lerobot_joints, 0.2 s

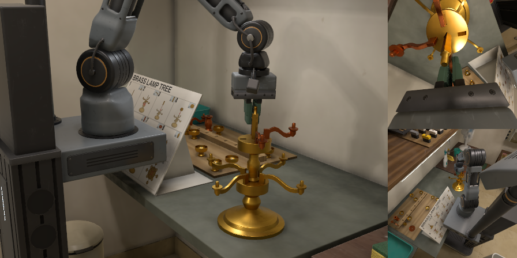R joints 55 15 116 0 49 -114, 286 -319 250, 0 0 -100, -86 50 1, 6. Torso joints 575. Base. Camera -419 -1150 533, 53 80 -28, 84 -55 1
{"j1.pos": 54.7, "j2.pos": 14.8, "j3.pos": 116.5, "j4.pos": -0.1, "j5.pos": 49.0, "j6.pos": -114.4, "grip.pos": 6, "t1.pos": 575.4, "forward.pos": 0.0, "left.pos": 0.0, "turn_left.pos": 0.0}

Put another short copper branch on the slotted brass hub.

{"j1.pos": 54.6, "j2.pos": 15.1, "j3.pos": 116.3, "j4.pos": -0.1, "j5.pos": 48.9, "j6.pos": -114.4, "grip.pos": 0, "t1.pos": 575.4, "forward.pos": 0.0, "left.pos": 0.0, "turn_left.pos": 0.0}
